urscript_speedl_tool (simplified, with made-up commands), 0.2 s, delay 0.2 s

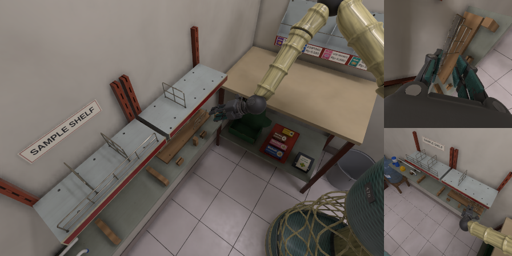R 74 778 698, -72 60 34, 54 80 -28, 34. Base. Camera 951, -5 79 62, 100 6 0

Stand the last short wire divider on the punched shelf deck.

speedl(in_tool([0.036, -0.004, 0.126, -0.04, 0.24, 0.17]), a=5)
rq_move(177)
set_base([0.000, 0.000, 0.00])
